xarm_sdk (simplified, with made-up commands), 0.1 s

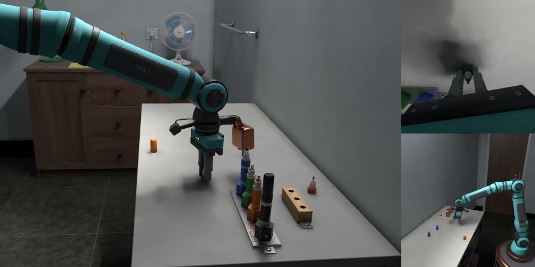R 715 63 19, 0 0 -100, -9 100 0, 22. Camera 379 -904 478, 30 90 -32, 95 -30 3
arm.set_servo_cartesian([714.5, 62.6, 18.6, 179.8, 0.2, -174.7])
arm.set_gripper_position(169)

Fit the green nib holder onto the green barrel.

arm.set_servo_cartesian([716.3, 56.6, 48.2, 179.8, 0.2, -170.2])
arm.set_gripper_position(123)
